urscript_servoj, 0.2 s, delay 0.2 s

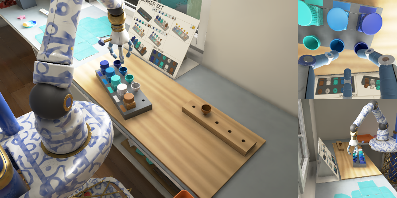R joints -34 38 -2 93 2 48 -24, 487 275 128, 1 1 -100, 57 82 2, 47, tips 0 -30 145, 29 16 146, -28 17 146. Torso joints 505. Base. Camera -60 -558 798, 47 55 -69, 75 -66 -2
servoj([-0.5920, 0.6702, -0.0303, 1.6266, 0.0280, 0.8290, -0.4153])
rq_move(170)
set_thumb([0.000, -0.030, 0.145])
set_index([0.029, 0.016, 0.146])
set_middle([-0.028, 0.017, 0.146])
set_torso([0.505])
set_base([0.000, 0.000, 0.0000])

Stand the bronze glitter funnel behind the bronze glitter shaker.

servoj([-0.4022, 0.5950, -0.0288, 1.7602, 0.0276, 0.7758, -0.6054])
rq_move(163)
set_thumb([0.000, -0.034, 0.146])
set_index([0.029, 0.017, 0.147])
set_middle([-0.029, 0.017, 0.147])
